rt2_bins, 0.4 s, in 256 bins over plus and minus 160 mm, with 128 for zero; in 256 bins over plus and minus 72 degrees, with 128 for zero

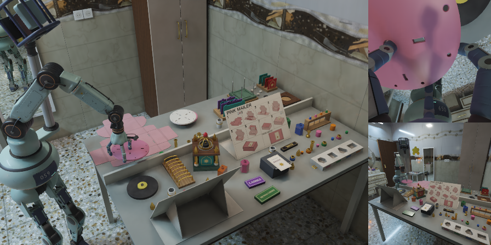R 441 242 161, -2 -5 -100, -7 -100 5, 103, tips 0 -66 146, 49 26 147, -50 26 147. Base. Camera 1482 -712 1271, -46 69 -56, 85 53 -4

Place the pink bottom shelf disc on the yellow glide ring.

0 146 146 113 133 128 128 98 128 128 128 128 128 128 128 128 128 128 128 128
